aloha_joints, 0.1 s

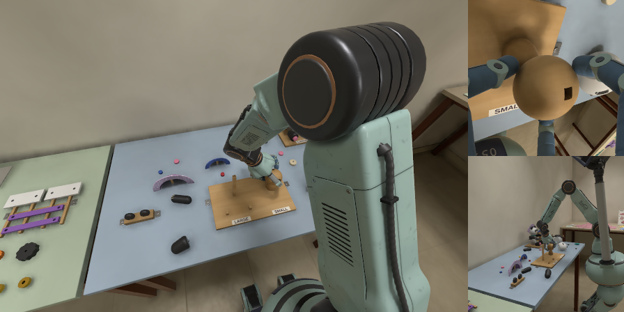R joints -13 24 119 -47 50 155, 395 -43 86, -1 -55 -84, -25 -81 53, 58, tips 0 -37 146, 32 18 146, -32 19 146. Torso joints 273. Base. Head -13 50. Camera 47 192 678, 62 -15 -77, -23 -97 0
[-0.223, 0.414, 2.069, -0.822, 0.866, 2.709, 0.41, 0.000, -0.037, 0.146, 0.032, 0.018, 0.146, -0.032, 0.019, 0.146, 0.273, 0.000, 0.000, 0.000, -0.235, 0.878]

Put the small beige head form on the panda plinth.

[-0.224, 0.414, 2.069, -0.822, 0.866, 2.710, 0.53, 0.000, -0.045, 0.147, 0.040, 0.023, 0.147, -0.040, 0.023, 0.147, 0.273, 0.000, 0.000, 0.000, -0.235, 0.878]
